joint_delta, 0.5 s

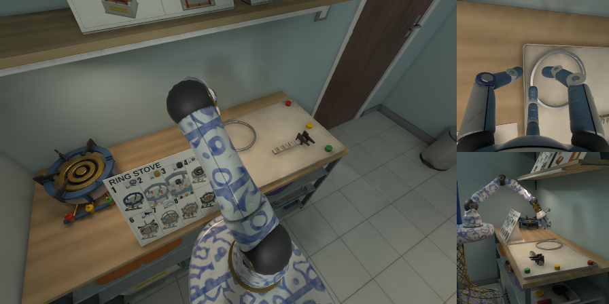R joints -12 48 -31 90 38 23 82, 676 -130 939, 42 -19 -89, -48 -88 -4, 37, tips 0 -27 146, 23 13 147, -23 13 146. Torso joints 583. Base. Camera 7 116 1600, 55 -28 -79, -46 -89 0

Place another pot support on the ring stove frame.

R498500499500500500501500t500500500i500500500m500500500 B497443500
